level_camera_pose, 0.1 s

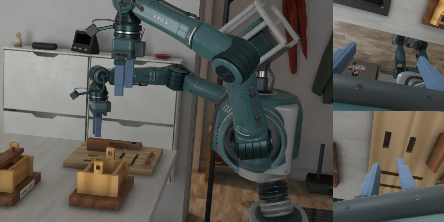R -215 507 1927, 0 100 0, -30 0 95, 30. L -88 233 1337, 0 100 0, 12 0 99, 110. Base. Camera 1545, 1 21 98, 100 -7 0
R446627732500600500470500595030 L478558584500600500512500599110 B500500500

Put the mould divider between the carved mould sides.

R446628745501600501491499600030
